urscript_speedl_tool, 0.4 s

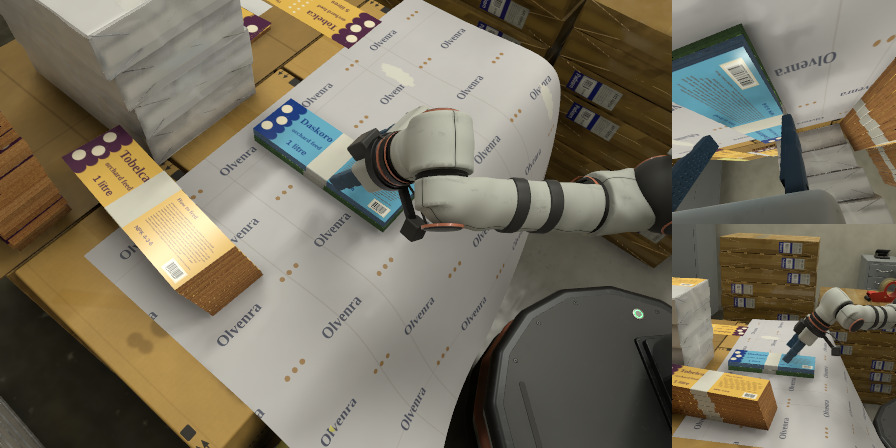R 40 594 434, -45 82 36, -63 0 -78, 96. Camera 1137, 4 85 52, 100 -5 0

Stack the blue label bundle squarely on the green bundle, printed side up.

speedl(in_tool([-0.093, -0.001, -0.136, 0.00, 0.00, 0.00]), a=5)
rq_move(0)
